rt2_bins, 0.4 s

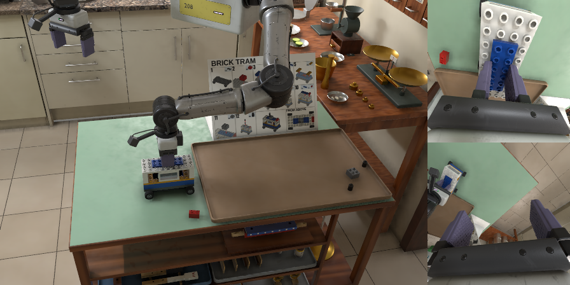R 593 -140 438, 0 0 -100, 0 -100 0, 94. L 561 139 121, 0 0 -100, -77 -64 0, 24. Base. Camera 1385 711 958, -71 -36 -61, -47 88 4

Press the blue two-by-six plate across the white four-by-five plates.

0 128 128 128 128 128 128 0 128 128 128 128 127 128 159 128 128 128
